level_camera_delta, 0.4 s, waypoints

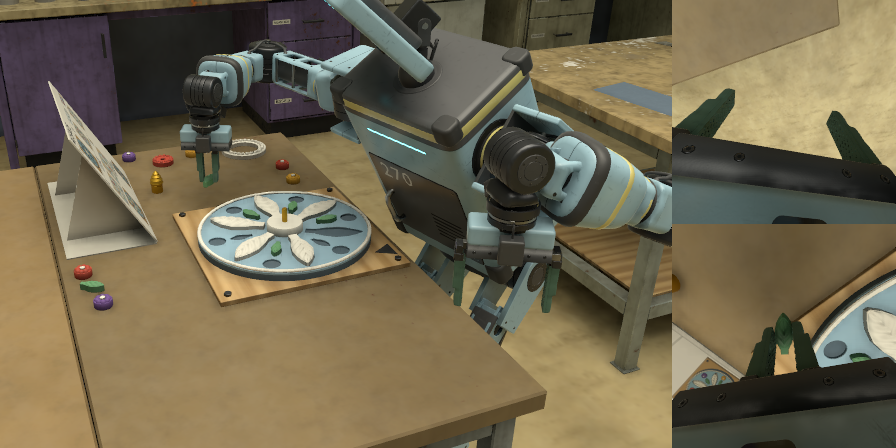R -291 754 1707, 0 100 0, 100 0 -4, 21. L 238 593 931, 0 100 0, 99 0 -13, 110. Base. Camera 835, 1 46 89, 100 -1 0

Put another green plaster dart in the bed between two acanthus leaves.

R524489446500432500495 L500500500 B500500500
